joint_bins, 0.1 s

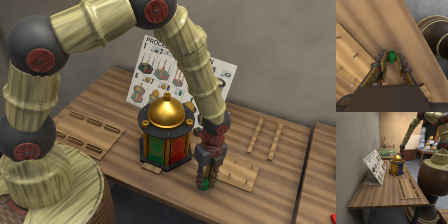R joints 36 18 43 95 1 23 78, 429 -284 33, 0 1 -100, -91 42 0, 25. Torso joints 241. Base. Camera -234 -559 929, 64 42 -65, 58 -81 4

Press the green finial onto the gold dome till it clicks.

128 128 128 128 128 128 128 18 128 128 128 128
